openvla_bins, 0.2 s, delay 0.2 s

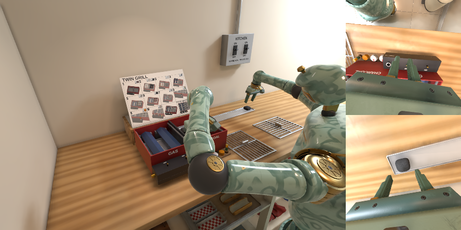R 607 -116 1398, -8 79 61, -89 23 -41, 61. L 107 128 713, 5 90 43, -95 18 -27, 21. Base. Camera 606, -4 -90 -43

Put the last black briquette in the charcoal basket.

127 137 134 128 127 127 142 128 128 128 128 128 128 49 128 128 128
